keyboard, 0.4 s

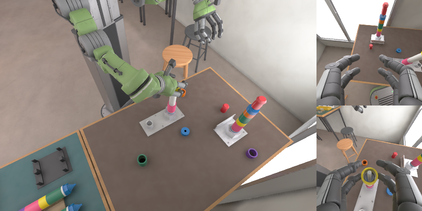R 78 503 443, 50 63 59, 76 0 -65, 33, tips 18 -24 146, 18 24 147, -18 26 147, -18 -25 147. L 240 438 652, 40 74 -53, -80 0 -60, 44, tips 18 30 147, 18 -30 146, -18 -30 146, -18 30 147. Camera 747, 1 83 55, 100 -1 0

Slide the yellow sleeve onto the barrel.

R> f67 middle 0 -1 -1 ring 0 1 0
